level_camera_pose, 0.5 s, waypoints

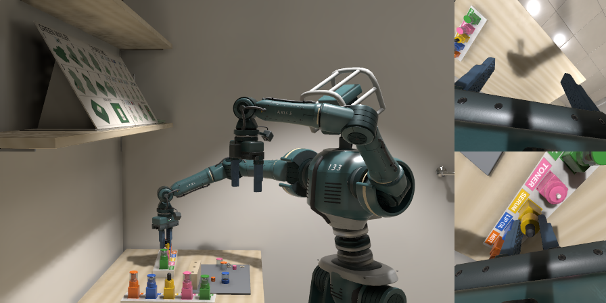R -249 535 2116, 0 100 1, -59 1 -81, 28. L 52 196 1434, 0 100 0, 48 0 -88, 110. Base. Camera 1485, 0 7 100, 100 0 0
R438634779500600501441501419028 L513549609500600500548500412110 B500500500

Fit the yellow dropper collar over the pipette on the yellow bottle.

R438634779500600502401500511023
